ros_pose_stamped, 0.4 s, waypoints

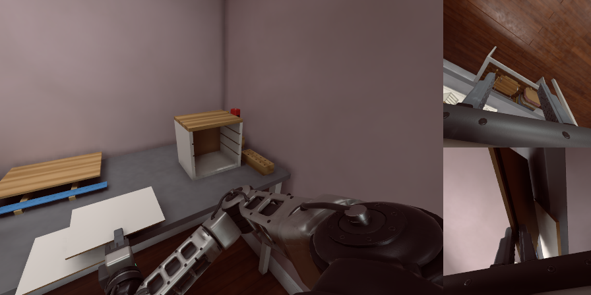R 521 -182 821, 93 -36 -1, -1 1 -100, 9. L 555 534 957, 16 -1 -99, -1 100 -1, 70. Base. Head -52 25. Camera 97 -73 1242, 56 -71 -43, -79 -62 0
right_pose: {position: {x: 0.5207, y: -0.1816, z: 0.8207}, orientation: {x: -0.400, y: 0.587, z: -0.580, w: 0.398}}
right_gripper: {position: 0.0090}
left_pose: {position: {x: 0.5554, y: 0.5335, z: 0.9571}, orientation: {x: -0.004, y: 0.997, z: -0.004, w: 0.082}}
left_gripper: {position: 0.0698}
base: {forward: 0.0000, left: 0.0000, turn_left: 0.000}
head: {pan: -0.905, tilt: 0.443}

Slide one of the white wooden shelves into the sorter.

right_pose: {position: {x: 0.4828, y: -0.2955, z: 0.8232}, orientation: {x: -0.397, y: 0.585, z: -0.585, w: 0.398}}
right_gripper: {position: 0.0000}
left_pose: {position: {x: 0.5552, y: 0.5338, z: 0.9570}, orientation: {x: -0.005, y: 0.997, z: -0.004, w: 0.083}}
